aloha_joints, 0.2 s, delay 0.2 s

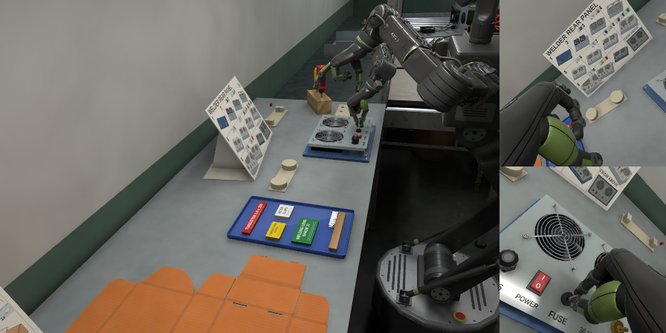R joints 90 28 -97 128 56 -91 101, 384 -46 95, -11 -1 -99, 99 0 -11, 0, tips 17 36 125, 17 51 126, 6 45 62, -10 43 56, -22 42 51. L joints 127 69 -90 122 91 -90 54, 404 266 329, -1 -1 -100, -100 1 1, 61, tips 14 -6 125, 19 -31 88, 4 -132 119, -9 -33 67, -19 -34 62. Torso joints 425. Base. Camera 239 1443 690, 34 -81 -47, -93 -35 -7
[2.211, 1.197, -1.572, 2.137, 1.580, -1.564, 0.937, 0.63, 0.014, -0.006, 0.125, 0.019, -0.031, 0.088, 0.004, -0.132, 0.119, -0.009, -0.033, 0.067, -0.019, -0.034, 0.062, 1.574, 0.488, -1.692, 2.227, 0.972, -1.583, 1.763, 0.00, 0.017, 0.036, 0.125, 0.017, 0.051, 0.126, 0.006, 0.045, 0.062, -0.010, 0.043, 0.056, -0.022, 0.042, 0.051, 0.425, 0.000, 0.000, 0.000]

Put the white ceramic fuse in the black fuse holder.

[2.212, 1.197, -1.572, 2.137, 1.581, -1.564, 0.936, 0.63, 0.014, -0.005, 0.125, 0.019, -0.031, 0.088, 0.004, -0.132, 0.119, -0.010, -0.033, 0.067, -0.018, -0.034, 0.062, 1.569, 0.496, -1.670, 2.146, 1.087, -1.540, 1.675, 0.00, 0.019, 0.049, 0.121, 0.018, 0.046, 0.122, 0.006, 0.045, 0.062, -0.010, 0.043, 0.056, -0.022, 0.042, 0.051, 0.425, 0.000, 0.000, 0.000]
